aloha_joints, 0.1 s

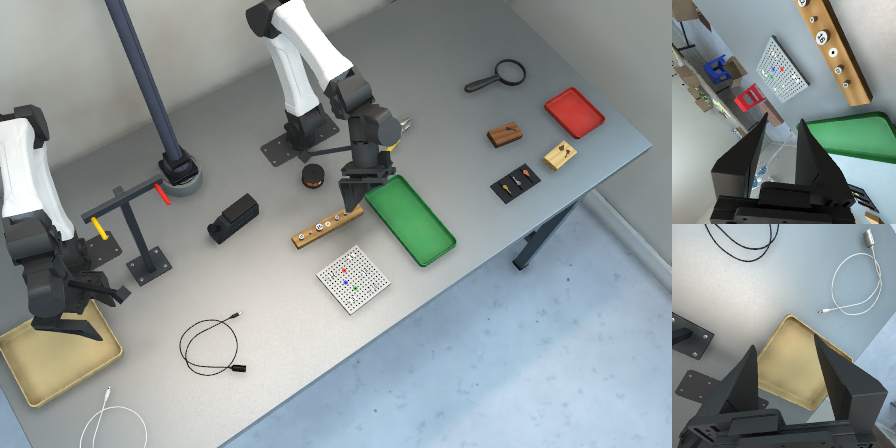R joints -18 -39 136 66 84 115, 260 -304 117, 31 1 -95, 71 -67 22, 75. L joints -4 -30 135 35 74 38, 325 246 132, 64 -24 -73, -38 73 -56, 41. Camera 807 -270 1407, -32 32 -89, 58 81 8
[-0.073, -0.529, 2.351, 0.618, 1.285, 0.656, 0.55, -0.315, -0.687, 2.376, 1.152, 1.460, 2.007, 1.00]

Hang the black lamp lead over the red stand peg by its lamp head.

[0.105, -0.313, 2.192, 0.657, 1.345, 0.829, 0.55, -0.315, -0.687, 2.376, 1.152, 1.460, 2.007, 1.00]
